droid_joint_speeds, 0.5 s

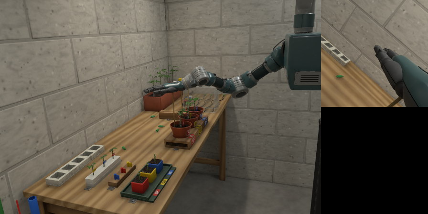R joints 50 13 -56 97 2 -68 50, 649 88 212, 45 11 -89, 87 19 46, 29, tips 56 104 74, 27 143 97, 4 153 102, -18 145 97, -40 123 85. Torso joints 735. Base. Camera 216 1255 549, 34 -90 -27, -94 -34 -6

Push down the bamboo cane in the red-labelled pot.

[-0.08, 0.01, -0.03, -0.06, -0.08, 0.11, 0.05, 0.70, 0.000, 0.000, 0.000, 0.000, 0.000, 0.000, 0.000, 0.000, 0.000, 0.000, 0.000, 0.000, 0.000, 0.000, 0.000, -0.001, 0.000, 0.000, 0.000]
